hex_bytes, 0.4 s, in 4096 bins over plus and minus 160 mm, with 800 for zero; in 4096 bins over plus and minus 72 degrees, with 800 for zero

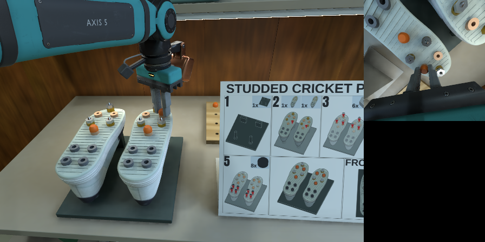R -67 317 536, 0 100 0, -79 0 61, 20. Base. Camera 478, -3 55 83, 100 5 0

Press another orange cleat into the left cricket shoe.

8008007DD8018007FFAEE800800800
